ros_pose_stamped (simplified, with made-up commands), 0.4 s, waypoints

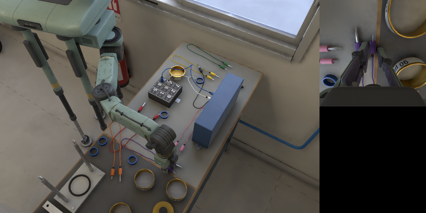R 682 -496 921, 7 -1 -100, -24 -97 0, 21. Base. Camera 808 -895 1963, -20 54 -82, 95 31 -3
pose: {position: {x: 0.6824, y: -0.4956, z: 0.9210}, orientation: {x: 0.992, y: -0.120, z: 0.033, w: 0.003}}
gripper: {position: 0.0207}
base: {forward: 0.0000, left: 0.0000, turn_left: 0.000}

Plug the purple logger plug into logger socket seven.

pose: {position: {x: 0.6821, y: -0.4955, z: 0.9184}, orientation: {x: 0.992, y: -0.120, z: 0.033, w: 0.003}}
gripper: {position: 0.0000}
base: {forward: 0.0000, left: -0.0001, turn_left: 0.000}
